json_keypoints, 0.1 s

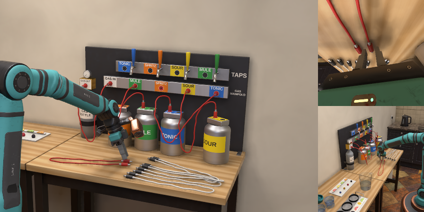R 561 -369 815, -2 -36 -93, 100 -6 0, 24. Camera -1212 -557 1493, 97 2 -24, 3 -100 3
{"arm": {"points": [563.6, -326.5, 927.0, 539.1, -367.8, 814.9, 583.0, -370.5, 814.9]}}

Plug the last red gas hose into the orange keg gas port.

{"arm": {"points": [563.2, -326.6, 911.5, 538.8, -367.8, 799.3, 582.7, -370.5, 799.4]}}
